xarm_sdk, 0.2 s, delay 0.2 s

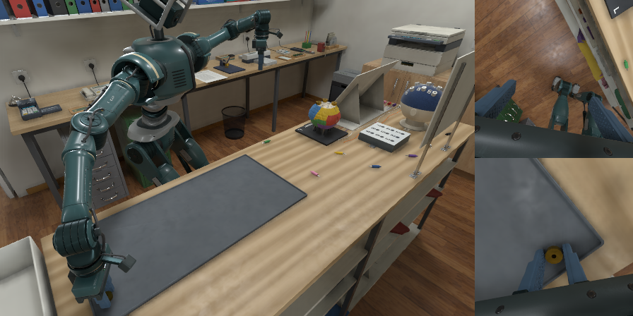R 273 -772 20, -1 0 -100, 46 -89 0, 28. L 368 331 284, 0 0 -100, 19 -98 0, 110. Base. Camera 686 -1005 642, -27 79 -56, 95 31 -2
right.set_servo_cartesian([272.9, -771.8, 20.1, -179.8, 0.2, 27.2])
right.set_gripper_position(215)
left.set_servo_cartesian([367.8, 331.2, 283.8, 180.0, -0.1, 10.9])
left.set_gripper_position(850)
base.move(0.0, 0.0, 0.0)

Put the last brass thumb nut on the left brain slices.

right.set_servo_cartesian([272.7, -771.4, 23.5, -179.8, 0.3, 27.2])
right.set_gripper_position(0)
left.set_servo_cartesian([367.9, 331.1, 284.0, 180.0, -0.1, 10.9])
base.move(0.1, 0.1, 0.0)
